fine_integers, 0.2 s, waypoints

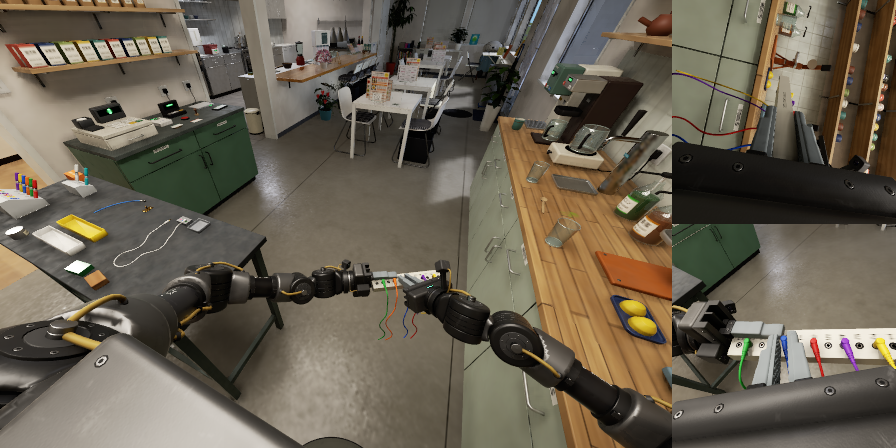R 572 17 167, 61 62 -50, 71 -71 -1, 10. L 589 53 127, 48 -88 0, 0 0 100, 19. Head 24 41. Camera 128 34 726, 69 31 -66, 41 -91 0
57182,1706,16652,-22431,-9227,-12981,971,58948,5287,12744,15328,3922,3924,1944,4199,7210

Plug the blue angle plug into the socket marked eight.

57096,2362,17491,-23054,-8109,-13251,985,58907,5291,12837,15272,3915,3926,0,4203,7207
